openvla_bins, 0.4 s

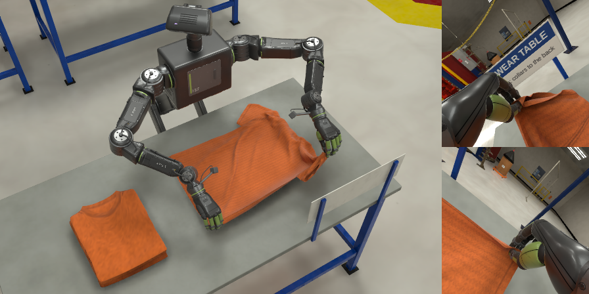R -16 297 1903, 20 80 56, 54 39 -74, 0, tips 16 44 122, 20 57 126, 4 56 125, -12 51 122, -28 53 109. L 424 23 1961, 19 88 45, -38 -35 85, 0, tips 16 -44 122, 22 -58 125, 4 -55 124, -13 -52 122, -28 -54 109. Base. Camera 1721, -1 -64 -77

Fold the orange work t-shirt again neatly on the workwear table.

114 121 134 128 128 128 0 128 128 128 128 128 128 128 128 128 128 128 128 128 128 128 114 121 134 128 128 128 0 128 128 128 128 128 128 128 128 128 128 128 128 128 128 128 142 135 128
